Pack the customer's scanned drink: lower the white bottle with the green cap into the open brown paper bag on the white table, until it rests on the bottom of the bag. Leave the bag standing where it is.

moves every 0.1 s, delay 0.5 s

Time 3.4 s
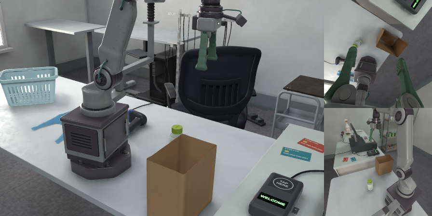C523 R532564476501600499462500407100

hold
R499503503500498500500
R497508508500495500494
R495516517500492500500
R493525526500490500495
R490532533500489500500
R488535536500488500494
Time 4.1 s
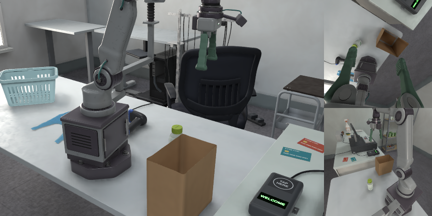C523 R532564476501600499462500407100

R488537537501487500500
R488537538501486500495
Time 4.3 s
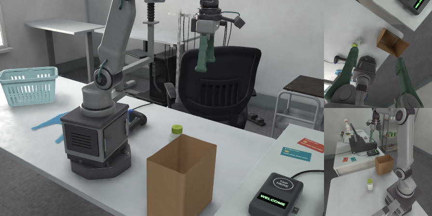C523 R531565478501600499465500406094

R488537538500486501500
R488537537500486501494
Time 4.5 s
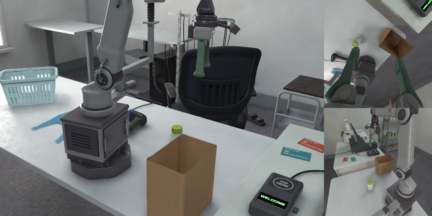C523 R530571483501600499472500404089

R488539536501486500500
R489540534501486500500
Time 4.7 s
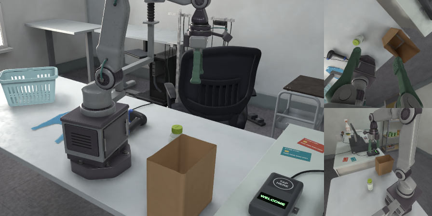C523 R527580493501600499484499401083

R490541532501486500500
R490543531501486500500
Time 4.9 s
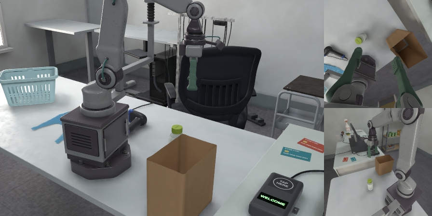C523 R524589501501600499494499400078

R492544527500488500500
R494544521500489500500
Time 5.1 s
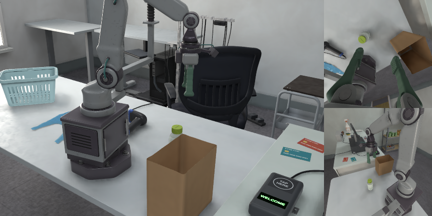C523 R522597510500600499505499400072

R496539513501490500500
R498529506501492500500
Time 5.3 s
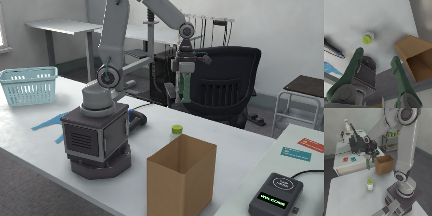C523 R519606517500600499516499401072

R500518502501494500500
R500510500
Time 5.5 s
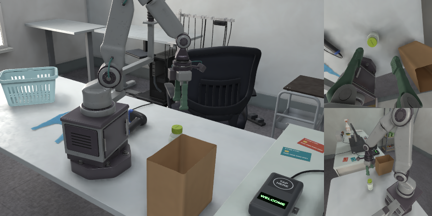C523 R517616524500600499526499403072

R500505500
hold
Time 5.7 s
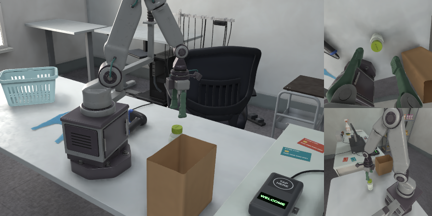C523 R516626528500600499534499406072

R500500500
hold
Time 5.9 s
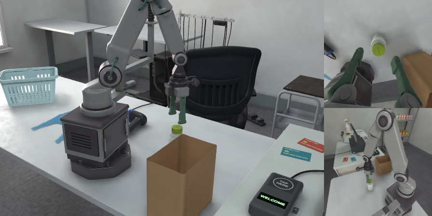C523 R516631528500600500539500408072

hold
R501503500
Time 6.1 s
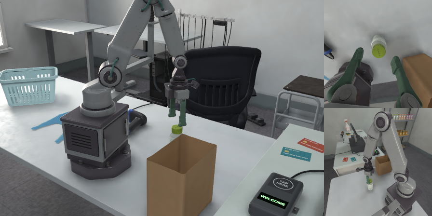C523 R516633528500600500540500408072

R501508499
R501513499
R501517499
R501517499
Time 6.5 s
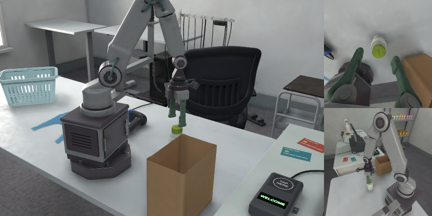C523 R516633528500600500540500408072

R500513499499500499500
R500508500
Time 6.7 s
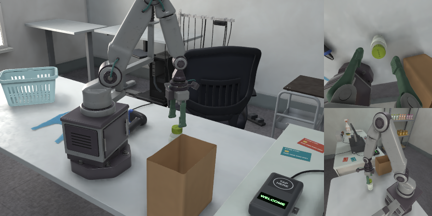C523 R516634528500600500540500408072

R500505501
R500503500
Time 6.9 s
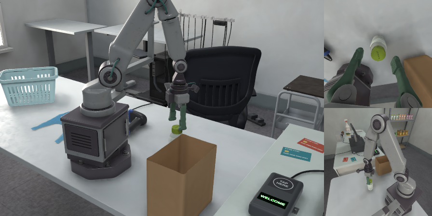C523 R516637528500600500540500408072

hold
hold
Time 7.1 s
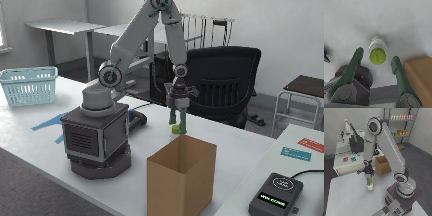C523 R516641528500600500540500408072

R500500500500500500460
R500500500500500500460
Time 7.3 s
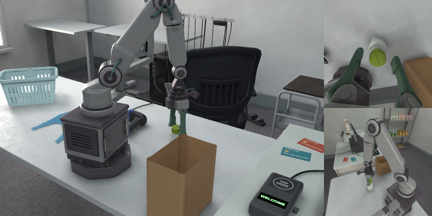C523 R516642528501600499540499408072

R500500500500500500460
R500499500500500500460
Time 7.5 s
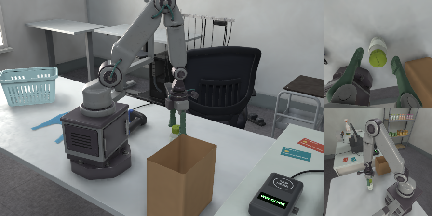C523 R516643528501600499540499408072

R500499500500500500461
hold
hold
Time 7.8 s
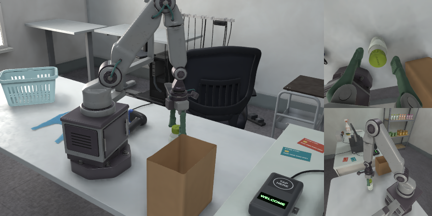C523 R516643528501600499540499408069

hold
R501497500
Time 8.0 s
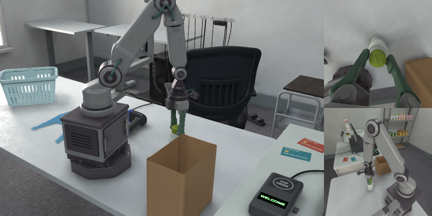C523 R516643528501600499540499408039

R500494500
R500486500
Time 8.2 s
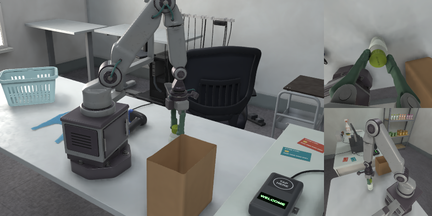C523 R516643528501600499540499408039

R500477500
R501463499500499500500
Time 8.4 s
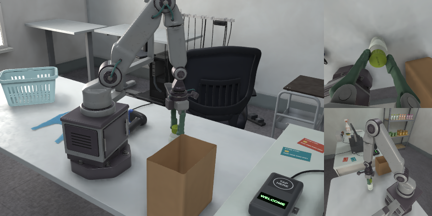C523 R516643528501600499540499408039

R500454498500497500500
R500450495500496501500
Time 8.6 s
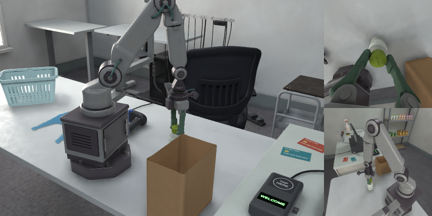C523 R516643528500600499540499408039

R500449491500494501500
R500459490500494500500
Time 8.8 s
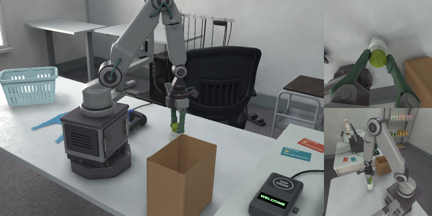C523 R516640528501600499540499408039

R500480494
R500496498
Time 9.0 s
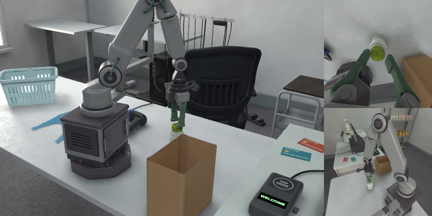C523 R516632528501600499541499409040

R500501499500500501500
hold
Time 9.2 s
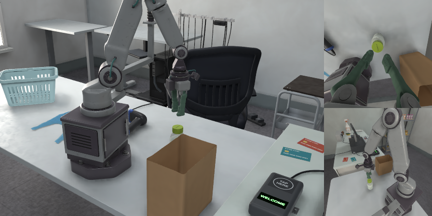C523 R516621527501600499543499410016

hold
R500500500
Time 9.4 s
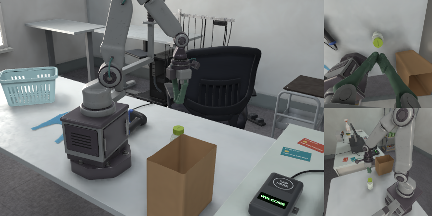C523 R516612525501600500547499412000

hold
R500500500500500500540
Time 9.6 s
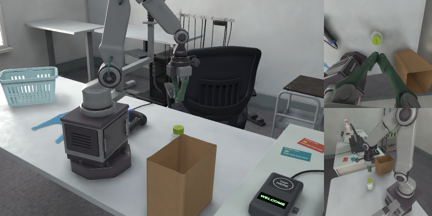C523 R516610524501600500548499412000

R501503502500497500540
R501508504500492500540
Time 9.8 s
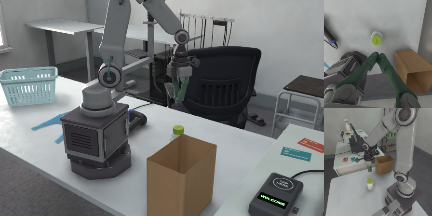C523 R516611524500600500548500412000

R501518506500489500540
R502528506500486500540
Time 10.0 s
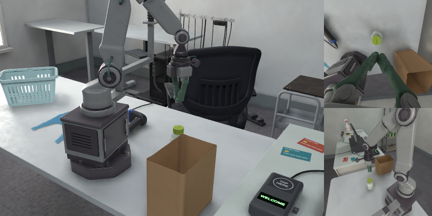C523 R516611524500600500548500412000

R502534505500484500522
R501536503501484500500
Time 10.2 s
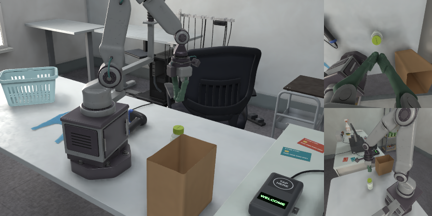C523 R516611524500600500548500412000

R500529501501485500500
R500520500500486500500
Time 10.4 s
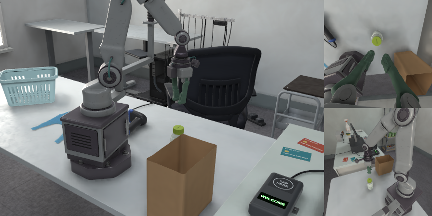C523 R517612525500600500553500415030

R500511500500490500500
R500506500500493500500
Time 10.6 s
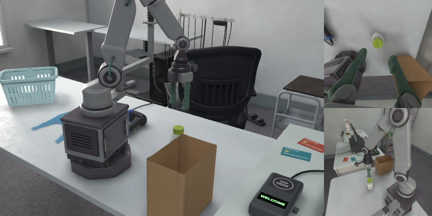C523 R517616526500600500559499419057

R500503500
hold
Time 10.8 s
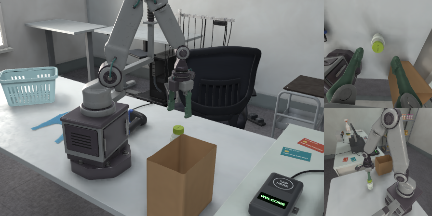C523 R517624527500600500568500427072

hold
R500505500
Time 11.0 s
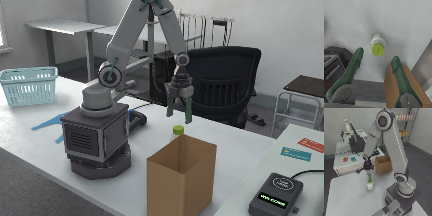C523 R517631527500600500578500437072

R500511500
R500516499
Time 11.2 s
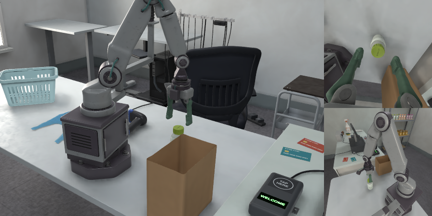C523 R517632527500600500581500441072

R500518499
R500516500
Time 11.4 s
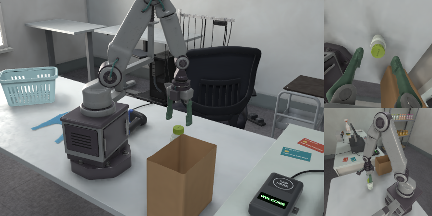C523 R517633527500600500581500442072

R500511500
R500507500
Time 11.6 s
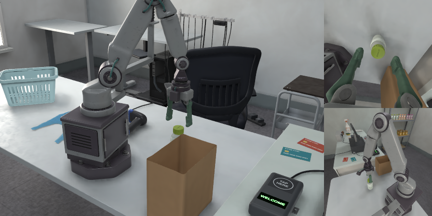C523 R517634527500600500581500442072

R500504500
R500502500500500499500
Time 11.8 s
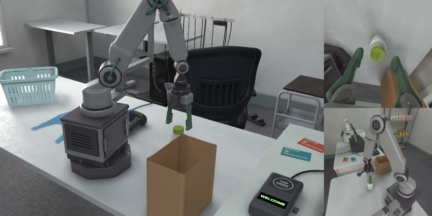C523 R517638527500600500581500442072

hold
R500500500
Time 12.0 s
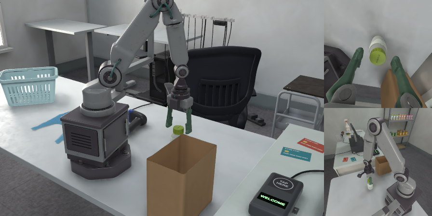C523 R517641527500600500581500442072

R500500500500500500460
R500500500500500500460
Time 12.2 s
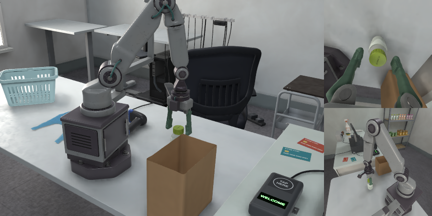C523 R517643527500600500581500442072

R500500500500500500460
R500500500500500500460
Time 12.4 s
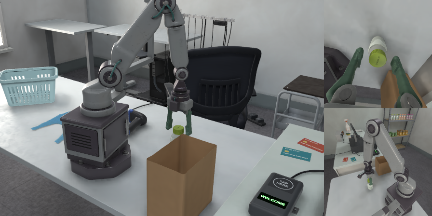C523 R517643527500600500581500442072

R500500500500500500460
R500500500500500500490
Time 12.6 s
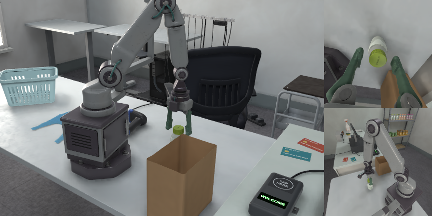C523 R517643527501600500581499442072

R500500500500500500490
R500500500500500500490
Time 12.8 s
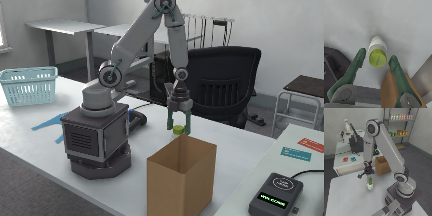C523 R517643527501600500581499442052

hold
hold
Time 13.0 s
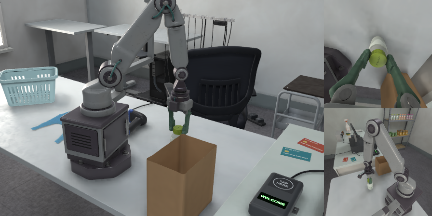C523 R517643527501600500581499442039

hold
hold
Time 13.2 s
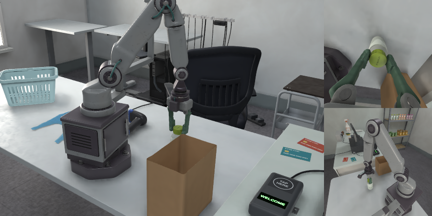C523 R517643527501600500581499442039

hold
R500497500
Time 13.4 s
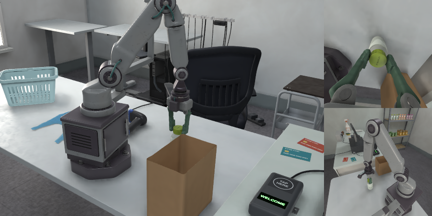C523 R517643527501600500581499442039

R500494500
R500486500
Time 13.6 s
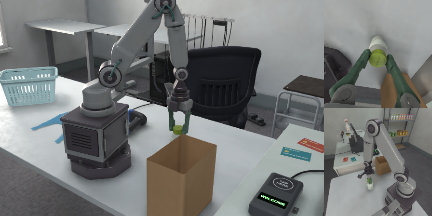C523 R517643527501600500581499442039

R501477500
R501464499
R501454498
